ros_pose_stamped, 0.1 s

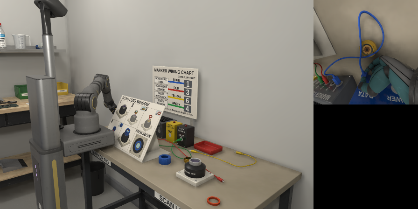R 452 194 43, 40 -91 -8, -8 5 -100, 4, tips 14 27 91, 15 49 92, 5 38 52. Base. Camera -477 -1249 531, 62 75 -21, 77 -64 0
pose: {position: {x: 0.4525, y: 0.1943, z: 0.0426}, orientation: {x: -0.171, y: 0.713, z: -0.668, w: 0.123}}
gripper: {position: 0.0036}
thumb: {thumb_x: 0.0142, thumb_y: 0.0274, thumb_z: 0.0907}
index: {index_x: 0.0153, index_y: 0.0492, index_z: 0.0925}
middle: {middle_x: 0.0052, middle_y: 0.0380, middle_z: 0.0525}
base: {forward: 0.0000, left: 0.0000, turn_left: 0.000}

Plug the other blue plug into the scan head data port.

pose: {position: {x: 0.4602, y: 0.1928, z: 0.0435}, orientation: {x: -0.171, y: 0.713, z: -0.668, w: 0.125}}
gripper: {position: 0.0000}
thumb: {thumb_x: 0.0162, thumb_y: 0.0472, thumb_z: 0.0778}
index: {index_x: 0.0196, index_y: 0.0299, index_z: 0.0782}
middle: {middle_x: 0.0052, middle_y: 0.0375, middle_z: 0.0531}
base: {forward: 0.0000, left: 0.0001, turn_left: 0.000}
